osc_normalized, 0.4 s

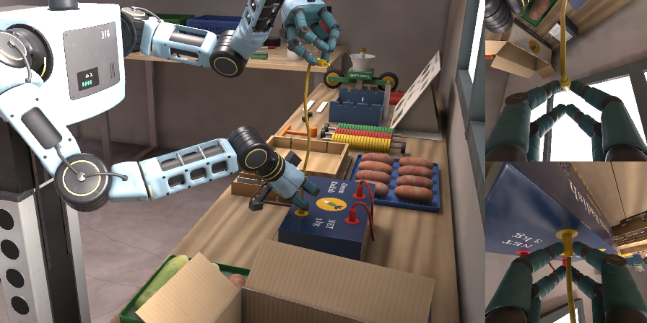R 600 32 145, 40 61 -68, -79 61 8, 7, tips 18 -9 130, 19 14 132, -19 5 129, -19 -5 129. L 623 -2 467, 53 -52 -67, 70 71 0, 9, tips 18 12 131, 19 -13 131, -19 -6 130, -19 6 130. Base. Camera 801 -989 635, -30 88 -37, 95 32 0

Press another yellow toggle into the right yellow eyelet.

[0.003, 0.001, -0.009, 0.000, 0.000, 0.000, 0.76, -0.002, -0.198, 0.107, 0.000, 0.293, 0.190, 0.000, 0.267, 0.173, 0.000, -0.267, 0.173, -0.002, 0.001, 0.002, 0.000, 0.000, 0.000, 1.00, 0.000, 0.000, 0.000, 0.000, 0.000, 0.000, 0.000, 0.000, 0.000, 0.000, 0.000, 0.000, 0.000, 0.000, 0.000]
